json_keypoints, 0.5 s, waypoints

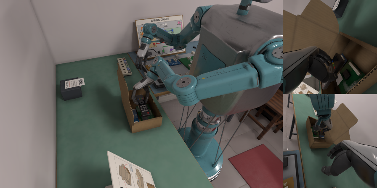R 381 -291 153, 0 0 -100, 71 71 0, 40, tips 15 20 124, 21 74 125, 4 75 125. L 447 -49 87, 6 40 -92, -99 -7 -9, 36, tips 12 -19 124, 21 -70 125, 4 -71 125. Base. Camera 600 581 728, -18 -72 -67, -97 23 1
{"right": {"points": [380.9, -290.6, 273.3, 359.8, -311.7, 153.3, 402.1, -269.5, 153.3], "thumb": [15.1, 19.8, 124.1], "index": [20.6, 74.4, 125.2], "middle": [4.0, 74.6, 125.0]}, "left": {"points": [440.2, -96.6, 196.4, 419.0, -51.0, 83.9, 475.0, -47.0, 89.1], "thumb": [12.4, -19.0, 124.1], "index": [21.1, -69.8, 125.4], "middle": [4.0, -71.0, 125.4]}, "base": [0.0, 0.0, 0.000]}

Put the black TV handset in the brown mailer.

{"right": {"points": [380.6, -290.3, 273.6, 359.5, -311.6, 153.6, 402.0, -269.2, 153.6], "thumb": [15.7, 19.4, 123.7], "index": [21.1, 75.2, 124.9], "middle": [4.0, 74.7, 124.9]}, "left": {"points": [439.9, -96.7, 146.9, 426.6, -50.6, 35.0, 467.5, -47.7, 38.9], "thumb": [14.5, -44.0, 118.2], "index": [19.9, -54.7, 121.5], "middle": [4.4, -61.5, 122.5]}, "base": [-0.1, 0.0, 0.000]}
